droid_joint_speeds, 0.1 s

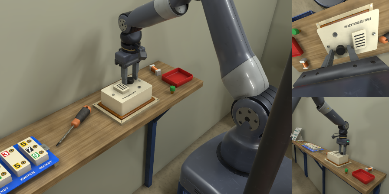R joints -4 43 78 0 58 -3, 559 40 92, 1 0 -100, -13 99 0, 44. Torso joints 525. Base. Camera -242 671 720, 61 -55 -57, -64 -76 4

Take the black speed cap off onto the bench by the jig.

[-0.01, 0.01, -0.01, -0.01, 0.02, 0.01, 0.96, 0.000, 0.000, 0.000, 0.00]
